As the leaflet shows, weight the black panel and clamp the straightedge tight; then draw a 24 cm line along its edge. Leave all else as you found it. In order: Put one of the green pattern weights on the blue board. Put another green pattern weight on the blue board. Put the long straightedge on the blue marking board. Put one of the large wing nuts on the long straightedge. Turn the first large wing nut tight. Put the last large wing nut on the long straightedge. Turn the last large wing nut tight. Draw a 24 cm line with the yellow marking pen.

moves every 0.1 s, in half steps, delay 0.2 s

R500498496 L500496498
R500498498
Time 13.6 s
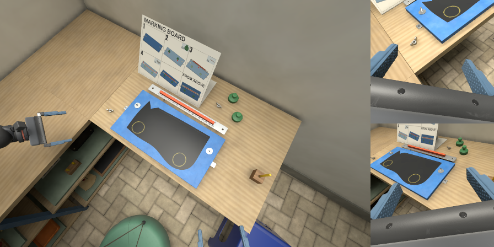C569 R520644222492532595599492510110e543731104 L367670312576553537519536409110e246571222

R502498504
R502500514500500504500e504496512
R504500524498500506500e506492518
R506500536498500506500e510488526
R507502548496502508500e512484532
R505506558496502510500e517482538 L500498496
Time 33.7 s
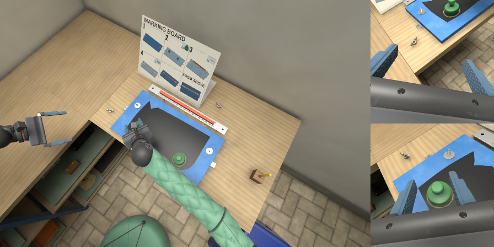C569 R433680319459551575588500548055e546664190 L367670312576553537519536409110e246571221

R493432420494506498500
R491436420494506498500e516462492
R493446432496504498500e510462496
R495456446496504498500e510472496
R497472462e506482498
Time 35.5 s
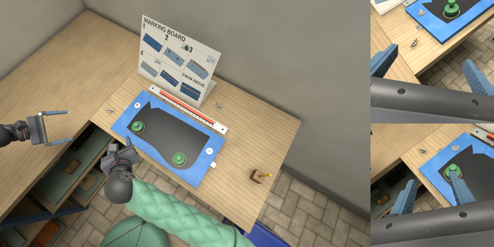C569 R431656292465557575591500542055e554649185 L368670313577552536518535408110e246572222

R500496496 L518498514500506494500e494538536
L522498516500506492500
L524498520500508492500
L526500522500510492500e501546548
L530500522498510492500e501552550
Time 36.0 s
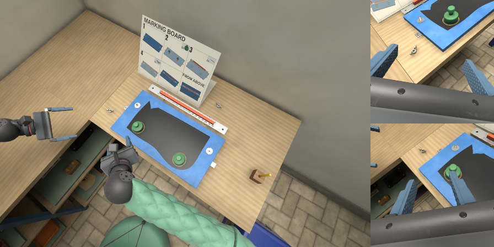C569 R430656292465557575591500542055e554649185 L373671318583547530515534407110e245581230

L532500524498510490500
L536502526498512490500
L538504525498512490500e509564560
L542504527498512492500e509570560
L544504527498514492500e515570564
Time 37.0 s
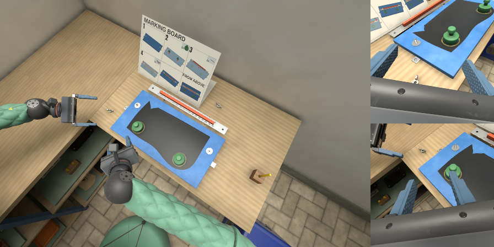C569 R431656292465557575591500542055e554649185 L393674332593536509499528404110e248607253

L562510525496516496500e545576571
L564510525496516498500e549576569
L568508525498516498500
L568512521496516500500
L572512521496516500500
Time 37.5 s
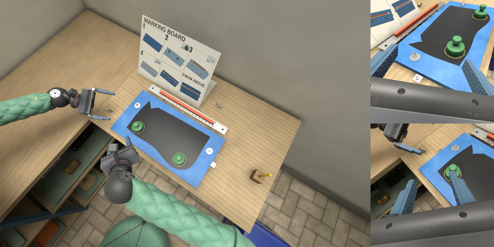C569 R431656292465557575591500542055e554649185 L409678340594533494485524404110e257624269

L572510521496516502500
L574510517496514504500
L576510515496514506500
L576510515498514506500e583550559
L578510515498512506500e587546557
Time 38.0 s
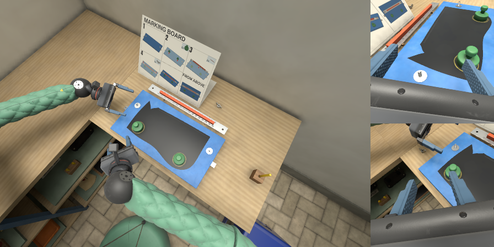C569 R431656292465557575591500542055e554649185 L430682346591534478470520407110e276643287

L578506513498512508500e589544553
L576508509496512510500e589548547
L576506507498510510500
L574506505498508510500
L572502505498508510500
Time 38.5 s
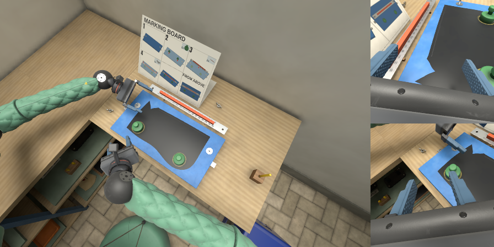C569 R431656292465557575591500542055e554649185 L448685350586539467459515410110e293651297

L572502503498508510500e592532535
L566502501500508510500e586530529
L566502499500506512500e586526527
L562500499500506512500e586522525
L560498497500506510500e582518521
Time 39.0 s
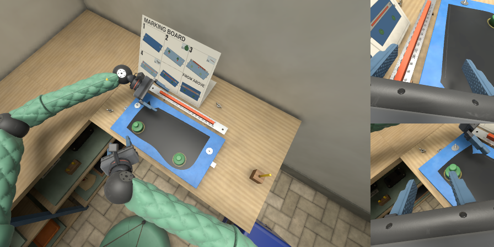C569 R431656292465557575591500542055e554649185 L467687351579546460451510413110e313657306

L554498497500504510500e578514519
L550496495500502510500e572514515
L546496495500502510500e568512513
L542496495500502508500e566512511
L538496495500502508500e560510509
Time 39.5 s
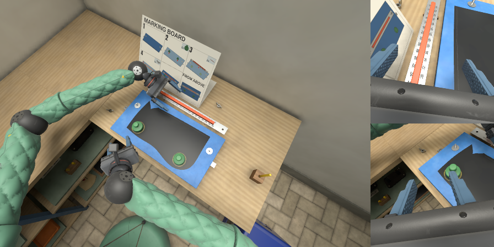C569 R431656292465557575591500542055e554649185 L481688351573553457447504415110e330660310

L532496496502502506500e554508507
L528496494502502506500e548508505
L520496496
L516496496500500504500
L512496496
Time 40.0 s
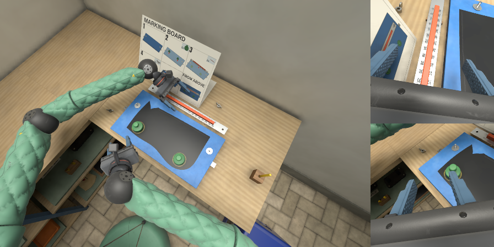C569 R431656292465557575591500542055e554649186 L490688350568558455445501417110e342661312

hold
hold
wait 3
L500492496
hold
hold
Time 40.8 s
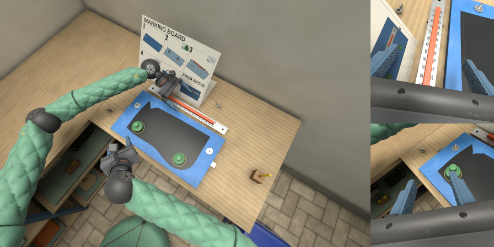C569 R431656292465557575591500542055e554649185 L492688350568559455445500417110e344661313

L500496496
hold
L500496496500500500486
L502500496
L504508496500502500467
L506516494
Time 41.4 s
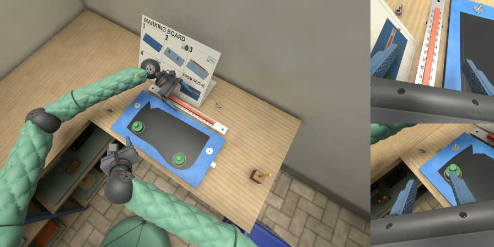C569 R431656292465557575591500542055e554649186 L492687350568559455445500417110e344661313

L508520492500500500469
L508522490
L508524490500500502489
L508524492
L508522492
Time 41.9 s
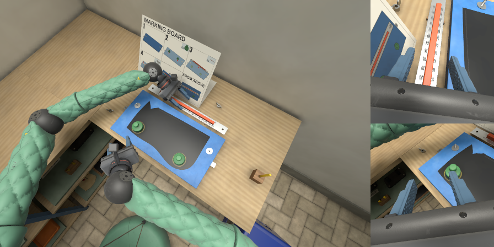C569 R431656292465557575591500542055e554649186 L494693349567559455445500417049e345663312

L506520492
L506516494
L504510496
L502504496500500500497
L500500496
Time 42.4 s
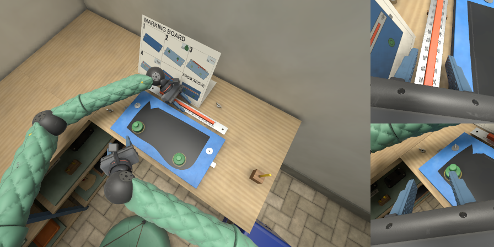C569 R431656292465557575591500542055e554649186 L496699347567559455444499417048e347666312

hold
L500496498502500500460
L500496498502500500460
L500496498500500500476
hold
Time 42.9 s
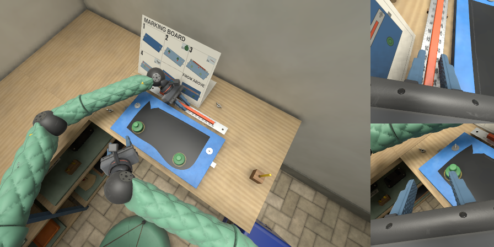C569 R431656292465557575591500542055e554649186 L496699347567559455444500417014e347666312

hold
L500484496
L500470496
L498456496
L494450490
L486450478
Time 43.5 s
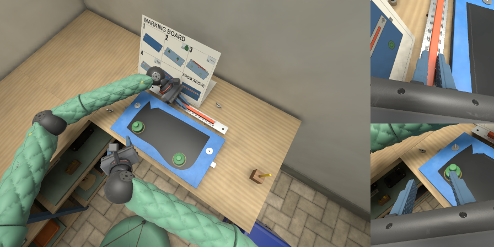C569 R431656292465557575591500542055e554649186 L495695347567559455444499417014e346664312

L478450464
L465460446
L455468431
L449484423
L447494419e438496487
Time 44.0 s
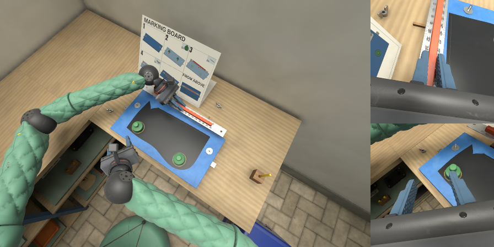C569 R431656292465557575591500542055e554649186 L490686339567559455445500417014e339661312

L453508429e448500487
L463516442e462504489
L477518462
L486516478
L494510488
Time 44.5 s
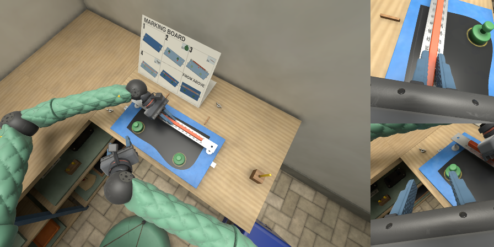C569 R431656292465557575591500542055e554649185 L478687322567559455444500417014e322659308

L498504494
hold
L500498498
hold
hold
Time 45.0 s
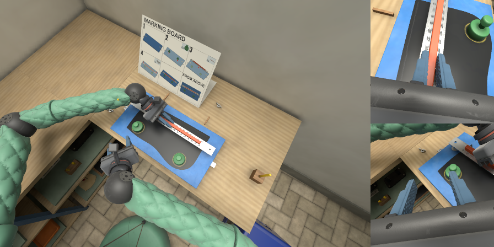C569 R431656292465557575591500542055e554649185 L477690320567559455444499417014e319660307

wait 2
L500496496
L500500496500500498500
L500502496
L500504498
L500506498
L500510496
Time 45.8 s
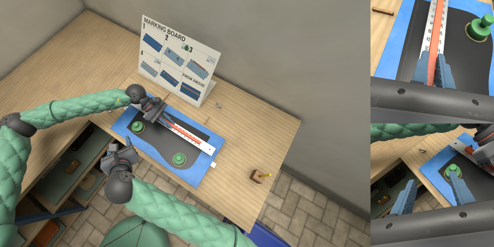C569 R431656292465557575591500542055e554649185 L477691320567558455444500417014e319660307

L500512496
L500512498
L500510498
L500506498
L500504496
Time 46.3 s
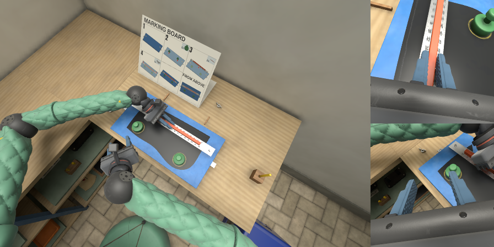C569 R431656292465557575591500542055e554649185 L477695320567558455444500417014e319662307

hold
hold
L500496498
hold
hold
L500498498500500500526
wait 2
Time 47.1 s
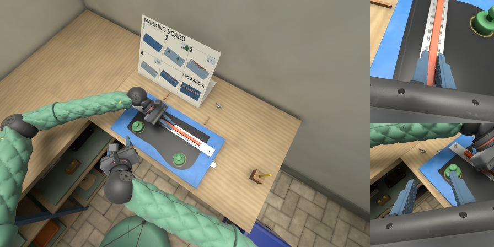C569 R431656292465557575591500542055e554649185 L477696320567559455444500417014e319662307

hold
L500488496
L500472496
L492460502502500502500
L480456508504498506500
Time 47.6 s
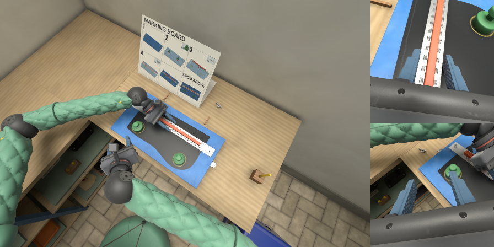C569 R431656292465557575591500542055e554649185 L477696320567558455444500417040e319662307

L462462517508496512500
L442470527510494516500
L422480537514492522503
L405492545516490528500e458458491
L389498552518488534504
